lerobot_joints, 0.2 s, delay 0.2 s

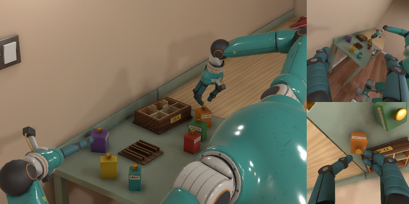R joints 84 114 -69 104 -87 61 135, 479 -544 113, 28 -14 -95, 47 88 1, 24, tips 0 -21 145, 12 20 146, -12 20 146. L joints 34 58 41 117 -60 82 -96, 431 283 300, 37 -89 -27, -81 -45 38, 126, tips 0 75 145, 12 -74 147, -12 -74 147. Torso joints 374. Base. Camera -337 1046 918, 50 -76 -42, -83 -56 1
{"right_j1.pos": 83.8, "right_j2.pos": 114.5, "right_j3.pos": -68.9, "right_j4.pos": 104.4, "right_j5.pos": -86.6, "right_j6.pos": 60.7, "right_j7.pos": 135.0, "right_grip.pos": 19, "right_thumb_x.pos": 0.0, "right_thumb_y.pos": -21.2, "right_thumb_z.pos": 145.3, "right_index_x.pos": 11.5, "right_index_y.pos": 20.3, "right_index_z.pos": 146.1, "right_middle_x.pos": -11.5, "right_middle_y.pos": 20.3, "right_middle_z.pos": 146.4, "left_j1.pos": 33.6, "left_j2.pos": 57.9, "left_j3.pos": 40.7, "left_j4.pos": 116.7, "left_j5.pos": -60.1, "left_j6.pos": 82.4, "left_j7.pos": -96.4, "left_grip.pos": 100, "left_thumb_x.pos": 0.0, "left_thumb_y.pos": 75.2, "left_thumb_z.pos": 145.4, "left_index_x.pos": 11.5, "left_index_y.pos": -74.1, "left_index_z.pos": 146.5, "left_middle_x.pos": -11.5, "left_middle_y.pos": -74.1, "left_middle_z.pos": 146.5, "t1.pos": 374.4, "forward.pos": 0.0, "left.pos": 0.0, "turn_left.pos": 0.0}

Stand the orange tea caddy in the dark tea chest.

{"right_j1.pos": 83.3, "right_j2.pos": 110.1, "right_j3.pos": -68.8, "right_j4.pos": 98.4, "right_j5.pos": -82.7, "right_j6.pos": 65.4, "right_j7.pos": 130.2, "right_grip.pos": 20, "right_thumb_x.pos": 0.0, "right_thumb_y.pos": -20.7, "right_thumb_z.pos": 145.8, "right_index_x.pos": 11.5, "right_index_y.pos": 20.5, "right_index_z.pos": 146.1, "right_middle_x.pos": -11.5, "right_middle_y.pos": 20.9, "right_middle_z.pos": 146.3, "left_j1.pos": 33.6, "left_j2.pos": 57.9, "left_j3.pos": 40.7, "left_j4.pos": 116.8, "left_j5.pos": -60.1, "left_j6.pos": 82.4, "left_j7.pos": -96.4, "left_grip.pos": 100, "left_thumb_x.pos": 0.0, "left_thumb_y.pos": 75.2, "left_thumb_z.pos": 145.4, "left_index_x.pos": 11.5, "left_index_y.pos": -74.1, "left_index_z.pos": 146.5, "left_middle_x.pos": -11.5, "left_middle_y.pos": -74.1, "left_middle_z.pos": 146.5, "t1.pos": 374.4, "forward.pos": 0.0, "left.pos": 0.0, "turn_left.pos": 0.0}
